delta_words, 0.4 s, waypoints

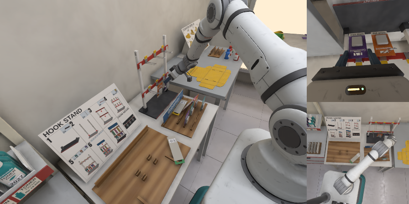R 58 536 872, -55 74 39, -57 1 -82, 59. Base. Camera 1415, -5 64 76, 100 8 0

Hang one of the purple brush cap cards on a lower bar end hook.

R left 3 down 2 away 2 close 2 B500500500
